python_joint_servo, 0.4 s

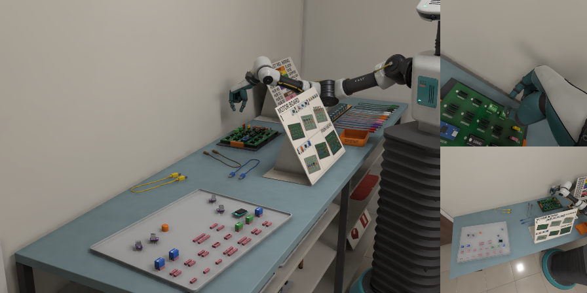R joints 33 59 78 27 -84 46, 471 -684 138, 3 0 -100, 50 -87 2, 8, tips 15 30 124, 15 64 126, 6 44 70, -10 41 63, -22 40 57. Torso joints 280. Base. Camera 1733 1232 722, -49 -81 -31, -85 52 0
arm.servo_j([0.579, 1.030, 1.365, 0.472, -1.469, 0.800])
arm.gripper.move(0.008)
arm.move_thumb(0.015, 0.030, 0.124)
arm.move_index(0.015, 0.064, 0.126)
arm.move_middle(0.006, 0.044, 0.070)
arm.move_ring(-0.010, 0.041, 0.063)
arm.move_little(-0.022, 0.040, 0.057)
torso.move(0.280)
base.move(0.000, 0.000, 0.000)

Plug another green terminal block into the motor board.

arm.servo_j([0.820, 1.121, 1.383, 0.625, -1.664, 0.682])
arm.move_index(0.015, 0.063, 0.125)
arm.move_middle(0.006, 0.043, 0.073)
arm.move_ring(-0.010, 0.041, 0.065)
arm.move_little(-0.021, 0.040, 0.059)
